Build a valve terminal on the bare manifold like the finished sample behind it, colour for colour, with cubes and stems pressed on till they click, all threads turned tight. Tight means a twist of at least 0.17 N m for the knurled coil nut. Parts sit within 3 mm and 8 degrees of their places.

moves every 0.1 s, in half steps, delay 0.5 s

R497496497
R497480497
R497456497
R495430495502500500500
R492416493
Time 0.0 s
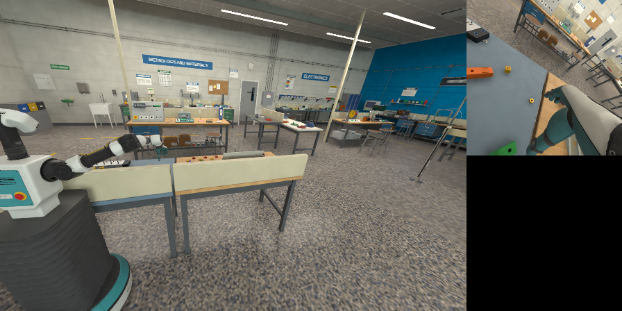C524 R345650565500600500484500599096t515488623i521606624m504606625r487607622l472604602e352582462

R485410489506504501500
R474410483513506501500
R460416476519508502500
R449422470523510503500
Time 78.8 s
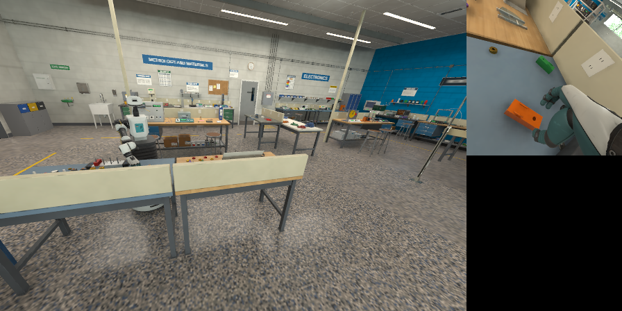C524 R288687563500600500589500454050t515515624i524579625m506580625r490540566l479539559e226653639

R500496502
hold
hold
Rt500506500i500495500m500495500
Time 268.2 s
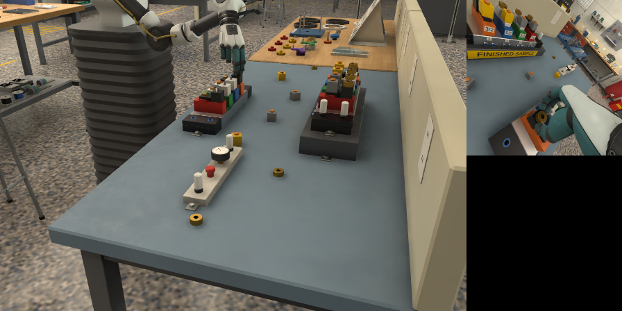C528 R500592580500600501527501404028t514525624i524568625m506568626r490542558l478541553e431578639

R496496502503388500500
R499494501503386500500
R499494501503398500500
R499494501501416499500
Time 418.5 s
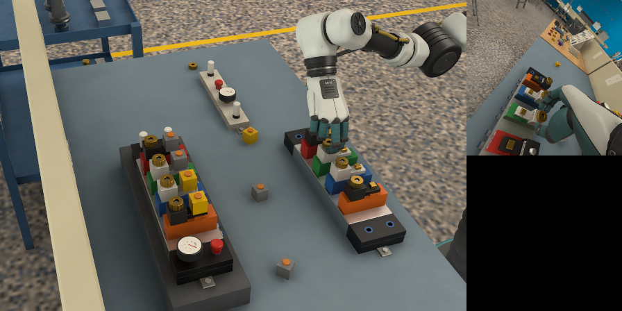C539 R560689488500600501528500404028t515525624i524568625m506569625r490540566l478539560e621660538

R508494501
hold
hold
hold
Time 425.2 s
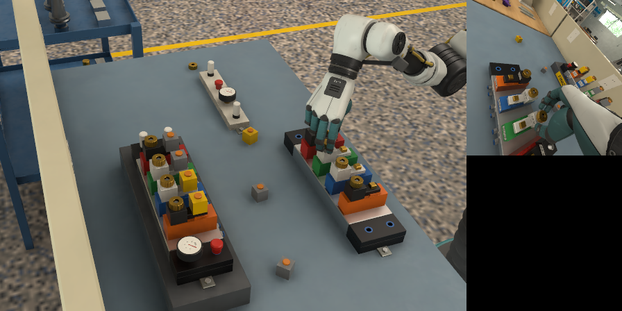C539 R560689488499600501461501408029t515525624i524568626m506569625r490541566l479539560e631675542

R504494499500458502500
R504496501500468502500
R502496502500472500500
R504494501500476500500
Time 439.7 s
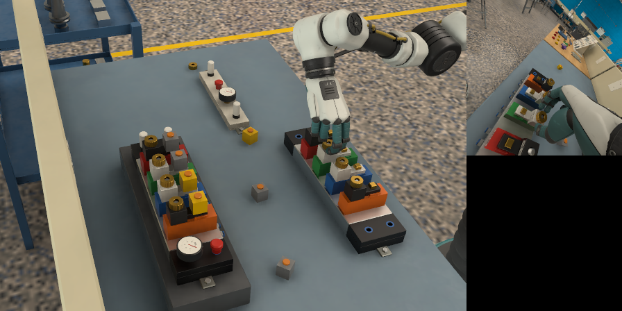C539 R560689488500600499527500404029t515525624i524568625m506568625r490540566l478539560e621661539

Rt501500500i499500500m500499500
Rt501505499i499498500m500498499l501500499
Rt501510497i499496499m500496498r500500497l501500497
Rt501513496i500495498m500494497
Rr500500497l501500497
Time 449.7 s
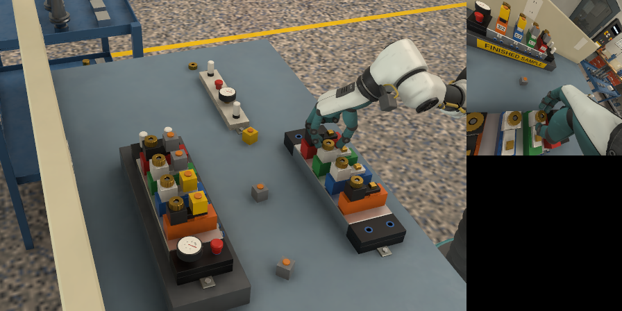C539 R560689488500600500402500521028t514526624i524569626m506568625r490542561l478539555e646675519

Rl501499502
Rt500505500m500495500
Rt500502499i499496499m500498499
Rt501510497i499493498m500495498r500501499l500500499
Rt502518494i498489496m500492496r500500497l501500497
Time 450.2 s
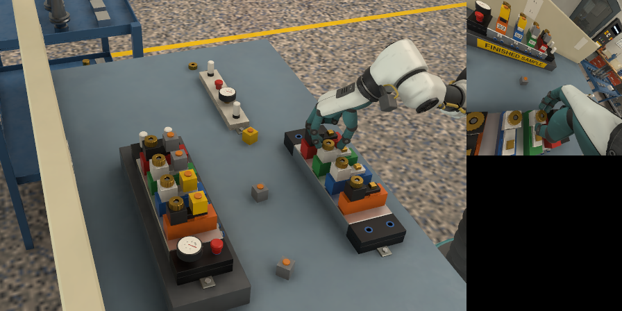C539 R560689488500600500402500521029t515525625i524569626m506569625r490540565l478540558e646676519

Rt502521493i498488496m500490496
Rt502520493i498488496r500500497l501501497
R504494499500512500500t502521493i498487496m499489496r500500497
R502494500500534500500t502515495i498490497m500492497r500500497l500500498
R502496500500558500500m500492497r500500497l500500498
R502496500500576500500m500493497l500500498
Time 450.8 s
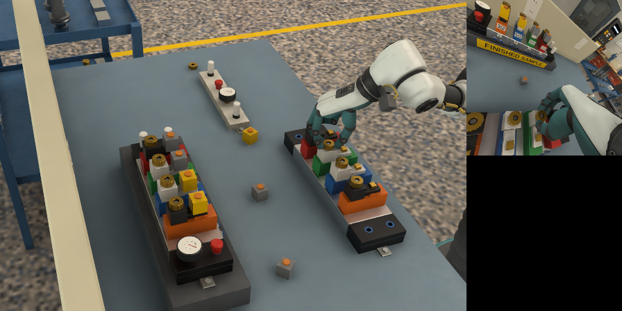C539 R560689488500600500402500521018t515531624i524564626m506564625r490540564l479539558e646676519

R502496500502584500500t504514496r500501497l500501498
R504496499502588500500t507516495i498490497m499491497l500501498
R505496503500582500500t509518494i497489497m499489496
R505496503500570500500t511521493i497490497m499487495r499501499l500501499
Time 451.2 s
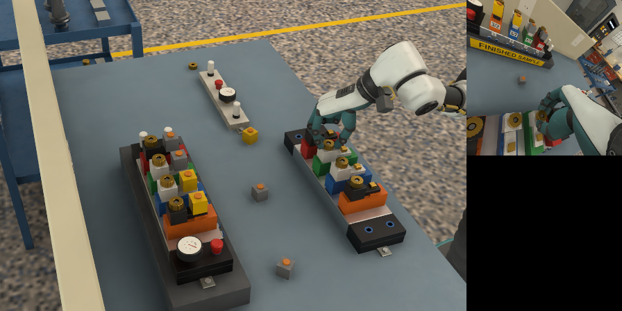C539 R560689488500600500405500531017t514532624i525563626m506564625r490540561l479540555e646674518

R507496503500562500500t509520493
R507496503500548500500t509520493m500489495r500502499
R507496503t510518494i498491497m500490496
R507496503500510498500t510517495i498492497
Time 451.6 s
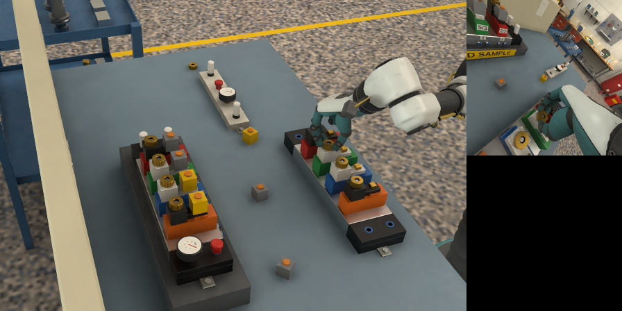C539 R559689487500600500437500578016t509532623i525561625m506565625r490541557l479540552e640662510

Rt511516495m500491496
Rt511515496m500491497
Rt509512497i498494498m500493498
R506496501500496500500t503505499i499498499m499497499
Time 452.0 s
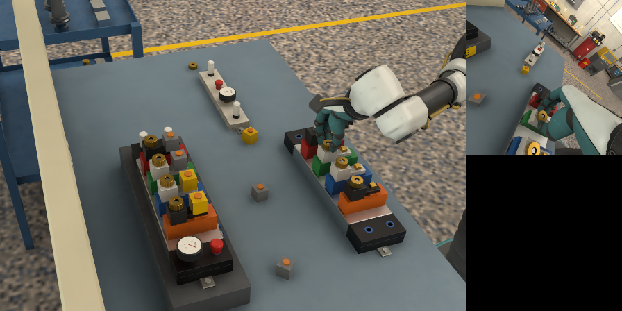C539 R559689487499600500476500597015t511532623i524561626m506564625r490542556l478541551e634646506

R506496501500490500500t499500500i500501500m500501500
R504498501498470500500t499498500i500502500m500503500
R504496501498450500500t499496500i500504500m500505500
R504498501500436500500t501494500i499506500m500505500r500498503l500499503
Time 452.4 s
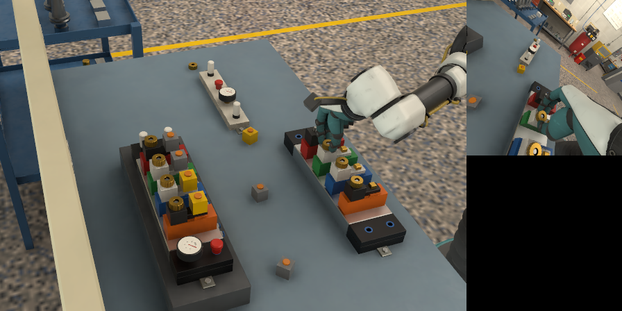C539 R559689487500600500480500598016t512532624i525561625m507564625r490543556l478541551e633643506

R504496499500426500500t503496500m500501500r500498506
R504498499500418500500i499502500r500498506l501498504
R504496499500416502500r500500502l501499504
R504496501500418502500t501500500r500500502l501499504
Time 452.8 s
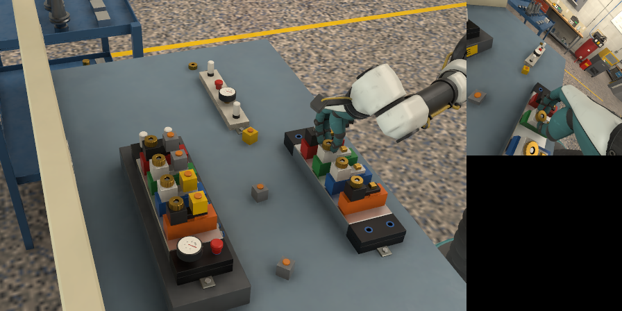C539 R560689487500600500470500595020t511530624i525564626m506566626r490543556l478541551e635649507

R504496501500430502500r500500502l500500503
R502496502502448502500
R502496500502472500500r500500502l500500501
R502496500500490500500r500500502
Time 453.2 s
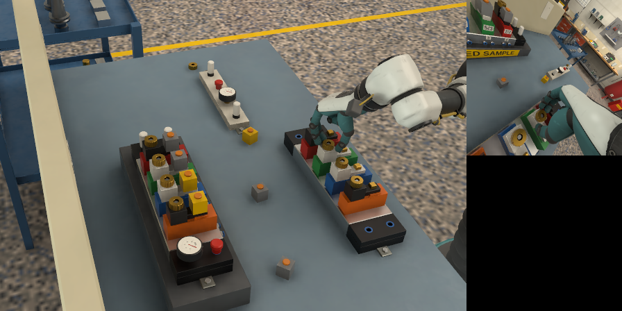C539 R560689487501600499422501563029t514525624i524569626m506569626r490540562l479539555e642666512

hold
R504498499
hold
hold
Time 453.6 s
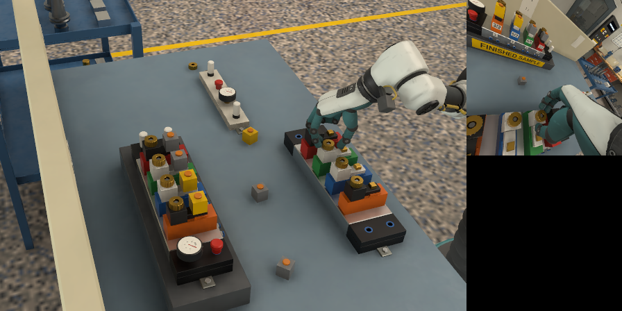C539 R560689488500600500403500525029t514525624i524569626m506569626r490540564l479539559e646675519

Rt501504501i500494500m500495500
hold
Rt500505500i500494500m500494500
Ri499498499m500498499
Rt501509497i499495498m500495498r500500499l500500499
Rt502517494i498491497m500492496r500500497l500500497
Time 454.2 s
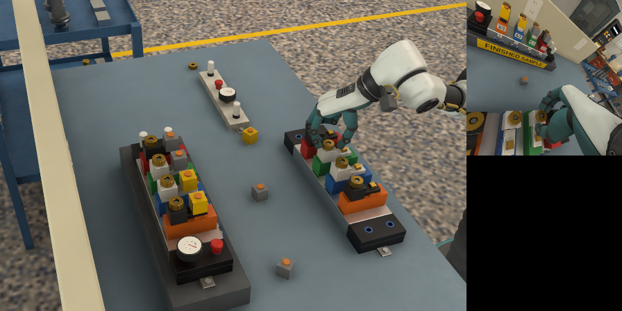C539 R560689488500600500402500521029t514525624i524569626m506568626r490540566l479539559e646676519

Rt503524490i498487495m499487494l501500497
Ri498486495r500500497
Rt503523491m499486494r500500497l501501498
Ri498486496l500501498
R502494500500508500500r500500497l500500498
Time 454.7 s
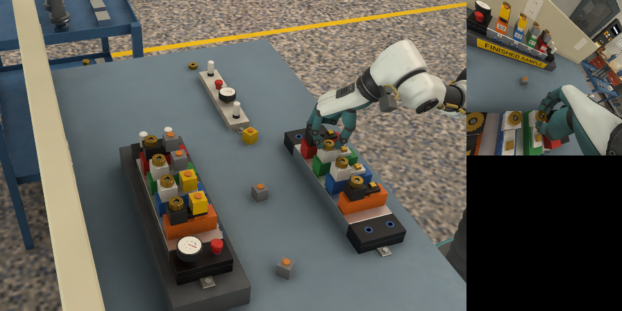C539 R560689488500600500402500521018t515531624i524564625m506564626r490540565l479539559e646676519

R502494500500530500500m500487495l500500498
R504494499500554500500r499501497l500501498
R504496499500574500500
R502496500500584500500t506521493i497488496m500488495l500501498
R502496502500586500500t507520493i497489496r500501499
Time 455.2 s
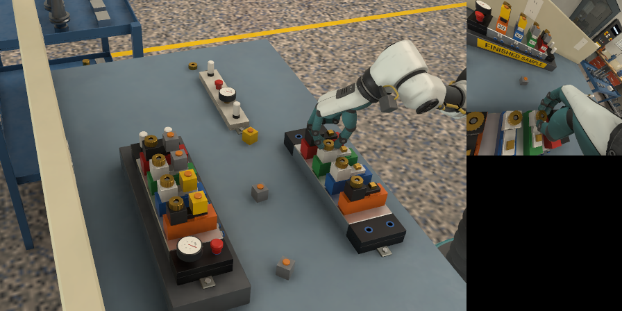C539 R560689488500600500402500521016t515532623i524563625m506564625r491540561l479540555e646676519

R504494501500582500500t510518494i497491497m499489495l500501499
R504494501500572500500t512517495i498493498m499490496r500501499
R504496501500562500500t514516496r500501499
R502496500500552500500t514515496i498491497m500493497r500501499
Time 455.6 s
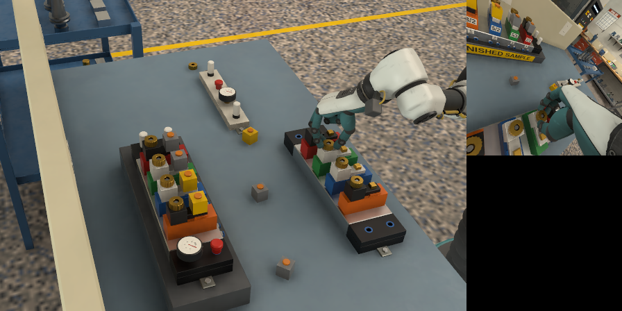C539 R560689487500600500411500546016t512532623i525562625m506564625r490541558l479540553e644670515

R502494498498532498500t515514496i497492497
Rt515512497m500496499
R498494498498502500500t514509498i498492498m500498500
Rt514510497i498489496
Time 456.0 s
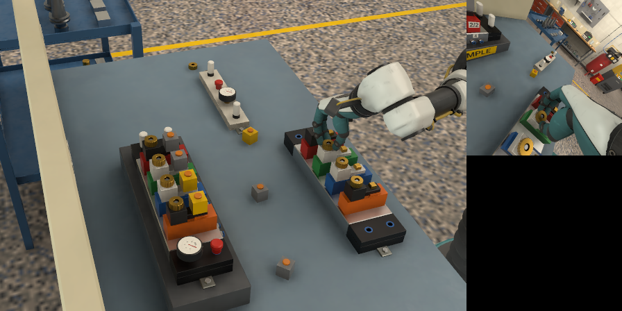C539 R560689488500600500456500590014t508533623i524562625m506562624r490542557l478542551e637656508

Rt513510497
Rt506505499i499495498m500499499
Rt500499500i500501500m500501500
Rt500498500i500503500m500503500
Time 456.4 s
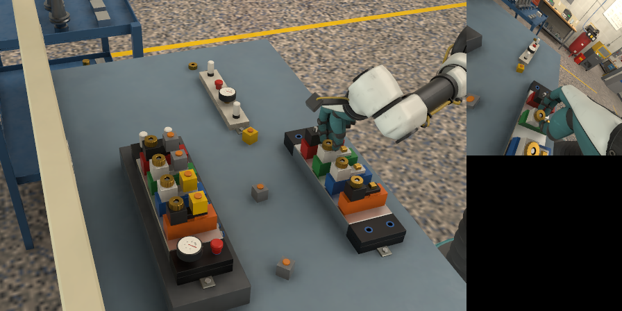C539 R560689488500600500480500598013t509534623i524564626m506560624r490543556l478542551e633644506

Rt501496500i500504500m500504500
Rt503493500i500505500m500506500r500499502l500499502
Rt505493501i500503500m500507500r500499504l500499503
Rt505495501m501506501r500497505l501498506
Rm500502501r500499506l500499504
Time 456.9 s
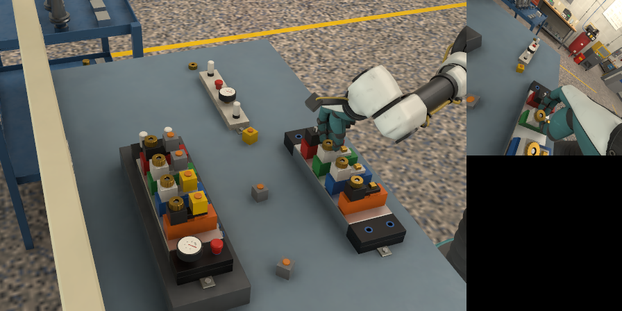C539 R560689488500600500480500598016t508532623i524565625m506561624r490543556l478542551e633644506

R504488501500496500500i500499500l500500503
R502472502500488500500t501500500m500499500r500501503l500500502
R500470500500470500500r500500502
R498482500500450500500r500500502
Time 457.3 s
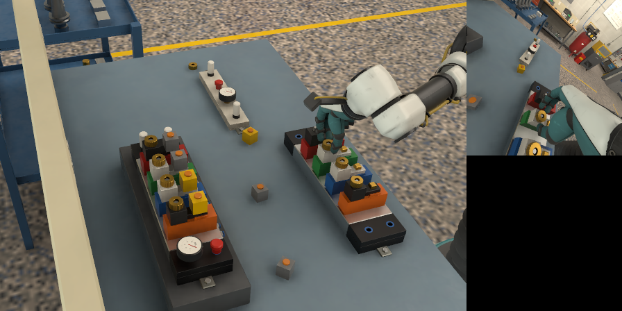C539 R559689487500600500480500598029t512525624i524570625m506569624r490541559l478541553e633643506

R496496501500436502500l501500501
R494498501500432502500r500500501
R494496501500430500500l500499501
R494496501500430500500l500499501
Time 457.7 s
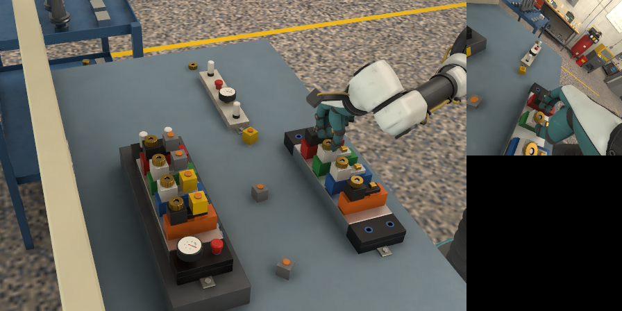C539 R559686488500600500474500597030t514524624i524569625m506570625r490541564l478540558e633645506

R492496503500430500500
R491496508500432502500
R490496510500432502500
R486498515500430500500
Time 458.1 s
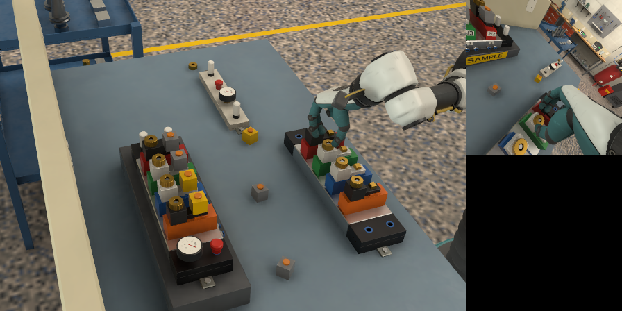C539 R558685488500600500439500579030t514524624i524569625m506570625r490541566l479540559e638659510

R483496521500432500500
R480496526500430500500
R481496530500432500500
R478496534500432502500
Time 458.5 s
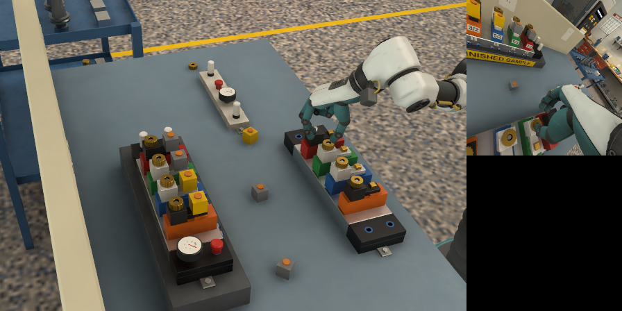C539 R556685489500600500406500535030t514524624i524569625m506570625r490540566l479539560e641669516

R476496537500432502500
R473496539500430500500
R471496542500430498500
R471496544500430498500
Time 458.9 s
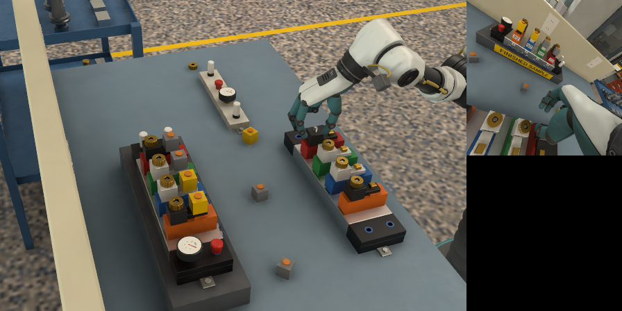C539 R551685493500600500401500486030t515524624i524569625m506570625r490540566l479539560e638674527

R471494544498432500500
R473496543498436500500
R480504534498448500500
R489520520500466500500
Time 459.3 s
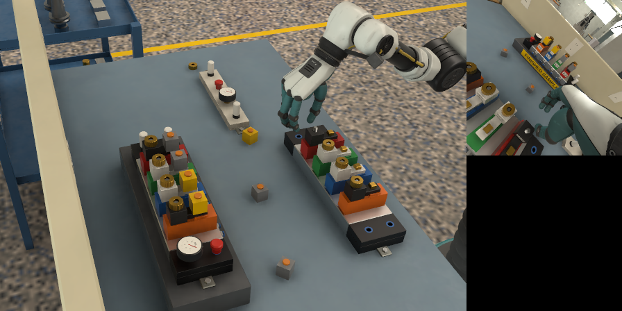C539 R546685500500600501416500446030t515524624i524569625m506570625r490540566l479539560e630674543

R497522509500484500500
R501510504500494500500
hold
hold
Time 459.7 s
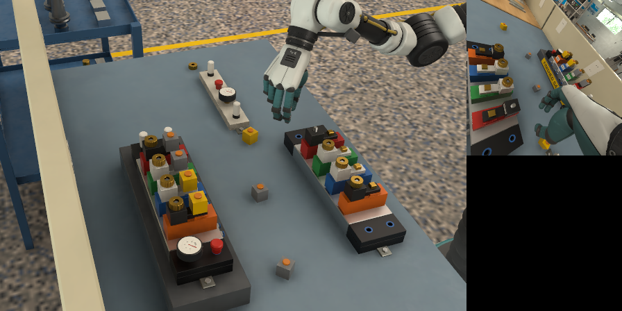C539 R539685510500600500455500411030t515524624i524569625m506570625r490540566l479539560e620664554

R504496499
B501499499
B505494494
B511485485
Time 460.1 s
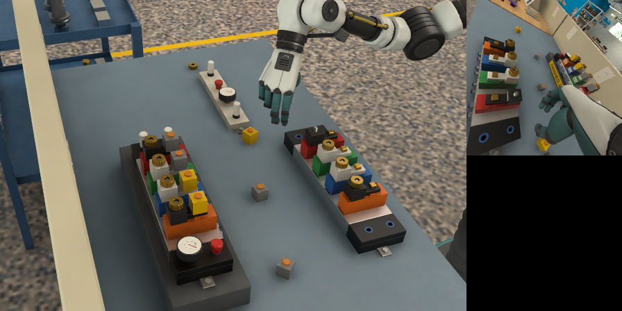C539 R538689512500600500466500406030t515524624i524569625m506570625r490540566l479539560e618660555

B518474474
B525464465
B531457459
B535451453
B536448449
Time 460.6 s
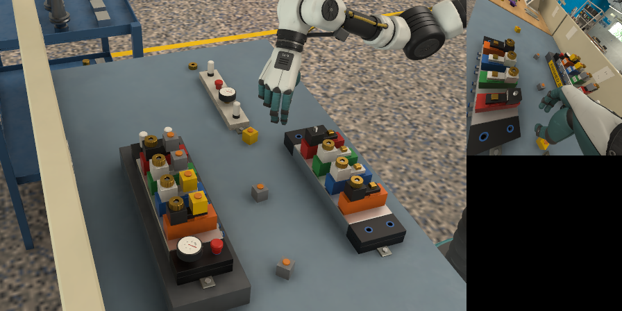C539 R537689512500600500466500406030t515524624i524569625m506570625r490540566l479539560e617660556

B535448449
B534450451
B532455455
B528460460
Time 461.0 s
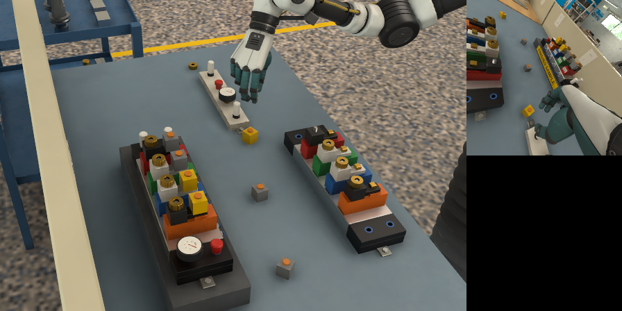C539 R519689536500600500456500410030t515524624i524569625m506570625r490540566l479539560e603660571

B523468468
B516478478
B508489489
hold
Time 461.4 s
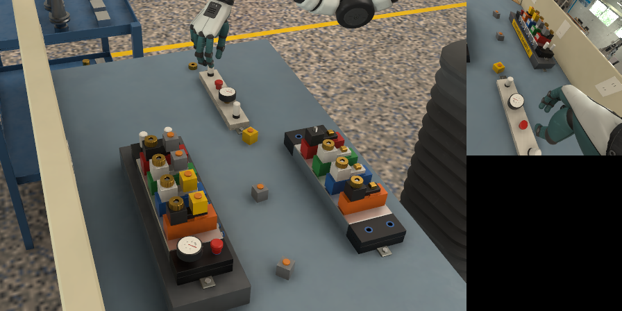C539 R496689575500600500443500418030t515524624i524569625m506570625r490540566l479539560e585660597

hold
hold
hold
hold
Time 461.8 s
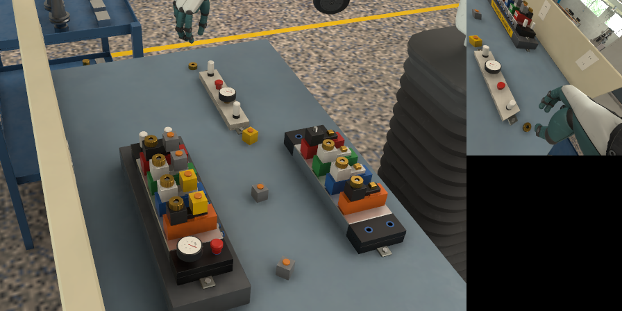C539 R485689600500600500436500424030t515524624i524569625m506570625r490540566l479539560e575661615

hold
hold
hold
hold
